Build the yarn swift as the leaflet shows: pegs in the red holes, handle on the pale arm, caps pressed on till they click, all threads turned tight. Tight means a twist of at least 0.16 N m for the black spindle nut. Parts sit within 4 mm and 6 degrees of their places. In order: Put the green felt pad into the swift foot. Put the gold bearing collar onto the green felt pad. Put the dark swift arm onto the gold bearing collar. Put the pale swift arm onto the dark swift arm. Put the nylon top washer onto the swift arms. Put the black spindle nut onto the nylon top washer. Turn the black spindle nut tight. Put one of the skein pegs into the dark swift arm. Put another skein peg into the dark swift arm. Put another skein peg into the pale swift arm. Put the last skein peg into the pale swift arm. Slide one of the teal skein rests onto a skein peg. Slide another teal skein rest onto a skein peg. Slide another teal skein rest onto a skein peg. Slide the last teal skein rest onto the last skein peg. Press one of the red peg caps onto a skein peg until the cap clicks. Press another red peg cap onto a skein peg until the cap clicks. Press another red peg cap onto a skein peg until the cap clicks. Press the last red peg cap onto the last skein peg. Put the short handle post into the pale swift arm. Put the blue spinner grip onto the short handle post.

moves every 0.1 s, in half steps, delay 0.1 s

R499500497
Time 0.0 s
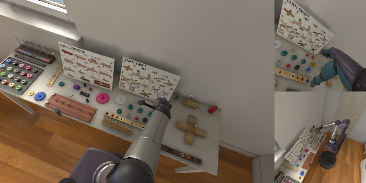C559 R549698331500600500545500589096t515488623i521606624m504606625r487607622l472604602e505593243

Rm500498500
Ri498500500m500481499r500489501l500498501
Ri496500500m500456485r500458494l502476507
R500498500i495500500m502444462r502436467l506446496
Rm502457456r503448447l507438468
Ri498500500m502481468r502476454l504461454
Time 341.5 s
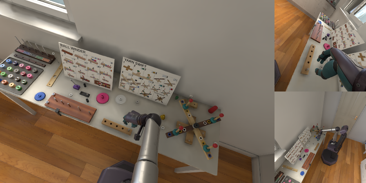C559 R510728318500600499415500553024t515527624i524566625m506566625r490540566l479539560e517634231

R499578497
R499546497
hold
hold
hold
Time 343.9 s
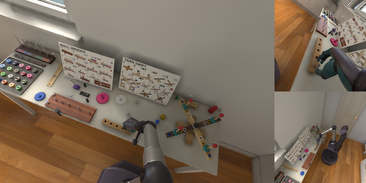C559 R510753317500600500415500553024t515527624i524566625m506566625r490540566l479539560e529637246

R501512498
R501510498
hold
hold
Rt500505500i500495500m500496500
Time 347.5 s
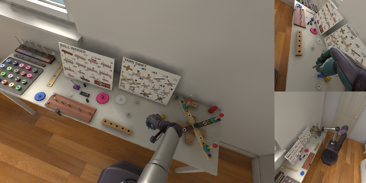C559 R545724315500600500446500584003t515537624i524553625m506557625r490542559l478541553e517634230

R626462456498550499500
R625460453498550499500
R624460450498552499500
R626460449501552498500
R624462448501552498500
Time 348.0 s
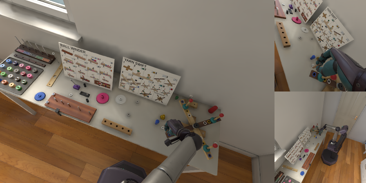C559 R570716307499600500478500598003t515536624i524553625m506557625r490542558l478541553e515634229

R624462448501550498500
R624462448500550500500
R623462449500550500500
R623462449498550499500
R623462449498550499500
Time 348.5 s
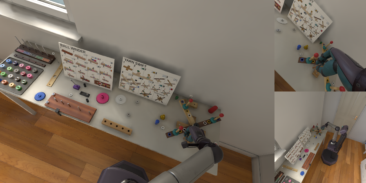C559 R594709297499600500513500599003t515536624i524553625m506557625r490542558l478541553e518634230

R624462448498552499500
R624462448500552500500
R624462448501552498500
R623462449501550498500e552508510
R621470448499550497500
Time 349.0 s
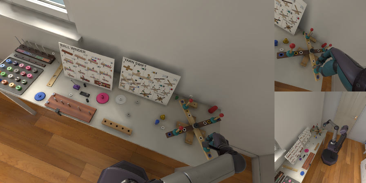C559 R619701287499600500547500588003t515536624i524553625m506557625r490542558l478541553e526635233

R617496451498548499500
R608530455500546500500
R580574466500534500500
R551608477501522498500
R523628488
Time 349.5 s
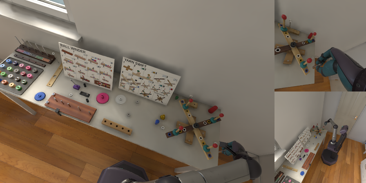C559 R640706278499600500571501571003t515536624i524553625m506557625r490542558l478541553e538638236

R508634495
R500620496
R498596496
R497560498
hold
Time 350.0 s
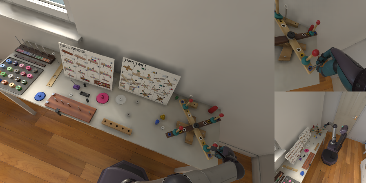C559 R642729277500600500573500569003t515536624i524553625m506557625r490542558l478541553e546641238

hold
R498502499
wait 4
R497498501
hold
hold
hold
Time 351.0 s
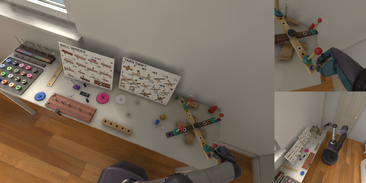C559 R642732277500600500573500569003t515536624i524553625m506557625r490542558l478541553e547641238

R497500498499500497500
R494502499501500494500t502505499i499496499
R494504499502500492500
R494504499503502490500
R496510500
R496514500
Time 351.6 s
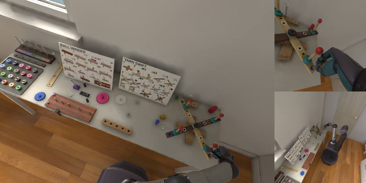C559 R642732277503600501573497568004t515536624i524553626m506556625r490542558l478541553e546641237

R498518499
R498518499
R498516499
R498516499
R498516499
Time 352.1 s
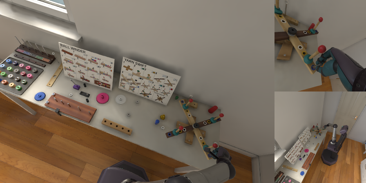C559 R642736277505600502573495568004t515536624i524553626m506556625r490542558l478541553e547641236

R499516497
hold
hold
hold
hold
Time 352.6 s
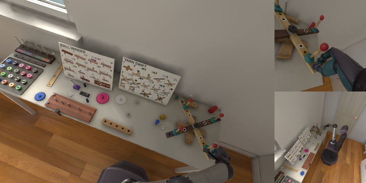C559 R642738277505600502573495568004t515536624i524553626m506556625r490542558l478541553e548642236

Rt501504499i499497499m500499500
Rt500502500i500499500
Rt500499500i500501500m500501500
Rt500497500i500503500m500503500
Rt500495499i500506500m500505499
Rt500489499i500517500m500512499r500500502l500500502
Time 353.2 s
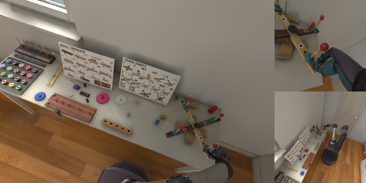C559 R642738277505600502573495568006t515535625i524554626m506558625r490542558l478541553e548642236

Rt500492500i500512500m500508500
Rt500495500r500497504l501498503
Rr500498504l501498503
Rt500501500i499499499l501499503
Rr500500502l500500503
